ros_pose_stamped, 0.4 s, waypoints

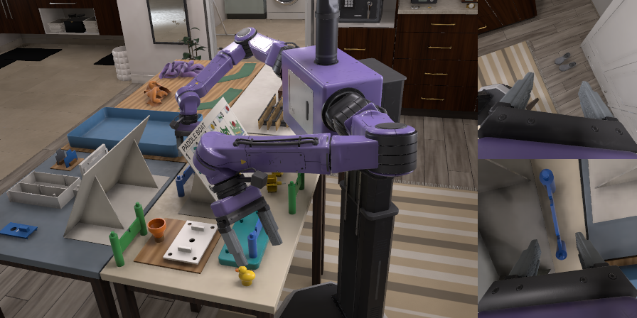R 434 -353 112, 11 17 -98, 84 -54 0, 63. L 407 498 334, -23 52 -82, 91 42 1, 80. Base. Camera 584 1205 963, -18 -85 -50, -97 25 -7
right_pose: {position: {x: 0.4342, y: -0.3532, z: 0.1117}, orientation: {x: -0.872, y: -0.478, z: -0.091, w: 0.050}}
right_gripper: {position: 0.0628}
left_pose: {position: {x: 0.4074, y: 0.4979, z: 0.3344}, orientation: {x: -0.515, y: -0.803, z: -0.164, w: 0.249}}
left_gripper: {position: 0.0804}
base: {forward: 0.0000, left: 0.0000, turn_left: 0.000}

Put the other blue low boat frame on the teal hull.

right_pose: {position: {x: 0.4548, y: -0.3216, z: 0.0768}, orientation: {x: -0.872, y: -0.477, z: -0.091, w: 0.050}}
right_gripper: {position: 0.0339}
left_pose: {position: {x: 0.4079, y: 0.4981, z: 0.3341}, orientation: {x: -0.515, y: -0.803, z: -0.164, w: 0.249}}
base: {forward: 0.0002, left: 0.0000, turn_left: 0.000}
